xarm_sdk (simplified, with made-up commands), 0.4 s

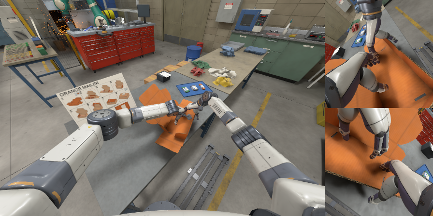R 670 -246 826, -12 -9 -99, 60 79 -14, 96, tips 15 -8 123, 21 106 124, 4 106 125, -13 107 122, -28 105 102. L 616 -142 859, 2 -2 -100, -81 58 -3, 76, tips 15 -3 125, 21 -92 126, 4 -96 126, -12 -96 122, -28 -94 107. Base. Head -2 45. Camera 129 -3 1460, 71 -3 -70, -4 -100 0
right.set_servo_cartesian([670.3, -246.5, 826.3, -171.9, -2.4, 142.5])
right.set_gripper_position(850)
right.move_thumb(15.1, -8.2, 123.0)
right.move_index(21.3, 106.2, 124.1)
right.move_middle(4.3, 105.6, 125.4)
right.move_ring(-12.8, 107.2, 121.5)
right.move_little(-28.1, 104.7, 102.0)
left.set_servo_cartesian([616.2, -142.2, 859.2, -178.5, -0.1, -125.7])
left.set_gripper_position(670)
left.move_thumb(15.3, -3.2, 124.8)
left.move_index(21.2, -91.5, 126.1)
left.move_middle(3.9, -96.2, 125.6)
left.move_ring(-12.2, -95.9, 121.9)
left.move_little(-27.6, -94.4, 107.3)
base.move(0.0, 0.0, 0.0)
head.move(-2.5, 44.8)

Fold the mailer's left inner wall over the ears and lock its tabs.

right.set_servo_cartesian([669.1, -247.4, 818.4, -171.0, -2.9, 142.5])
right.move_thumb(14.9, -7.3, 123.8)
right.move_index(20.8, 106.3, 123.7)
right.move_middle(3.3, 109.0, 125.5)
right.move_ring(-12.8, 107.0, 121.6)
right.move_little(-28.5, 104.5, 102.0)
left.set_servo_cartesian([602.0, -131.7, 946.3, -178.6, -0.2, -129.1])
left.set_gripper_position(471)
left.move_thumb(15.3, -12.4, 124.8)
left.move_index(21.1, -78.8, 126.0)
left.move_middle(4.0, -79.3, 125.7)
left.move_ring(-12.2, -80.1, 122.0)
left.move_little(-27.5, -82.1, 108.9)
